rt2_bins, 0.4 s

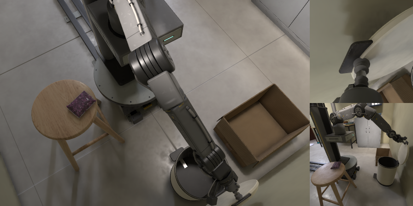R 812 0 592, 80 18 -56, -36 -61 -71, 40. Camera 680 -253 1472, -33 20 -92, 52 86 0

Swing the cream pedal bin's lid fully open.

0 120 127 128 131 129 128 0
